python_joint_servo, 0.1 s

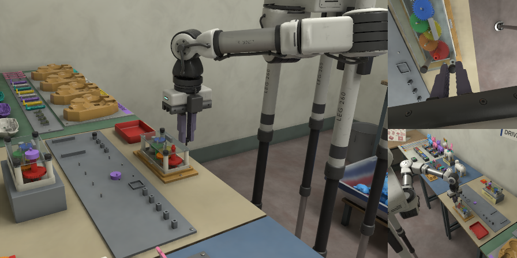R joints -76 103 91 131 81 81 36, 596 65 92, 0 0 -100, -100 0 0, 12. Torso joints 611. Base. Camera 1036 793 457, -50 -78 -38, -85 53 3
arm.servo_j([-1.332, 1.794, 1.581, 2.286, 1.410, 1.414, 0.634])
arm.gripper.move(0.012)
torso.move(0.611)
base.move(0.000, 0.000, 0.000)

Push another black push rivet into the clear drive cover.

arm.servo_j([-1.331, 1.791, 1.592, 2.289, 1.421, 1.409, 0.630])
arm.gripper.move(0.000)
